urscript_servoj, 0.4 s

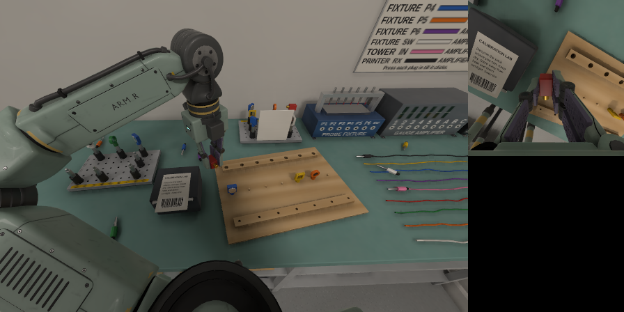R joints -60 107 58 123 -122 -105 84, 556 -40 127, 0 -1 -100, 41 -91 1, 19. Torso joints 569. Base. Camera 235 -20 452, 69 -18 -70, -25 -97 0
servoj([-1.0474, 1.8697, 1.0207, 2.1424, -2.1374, -1.8273, 1.4608])
rq_move(215)
set_torso([0.569])
set_base([0.000, 0.000, 0.0000])

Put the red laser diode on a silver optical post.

servoj([-1.2778, 1.8803, 1.0688, 2.0306, -2.0891, -1.8546, 1.5529])
rq_move(255)
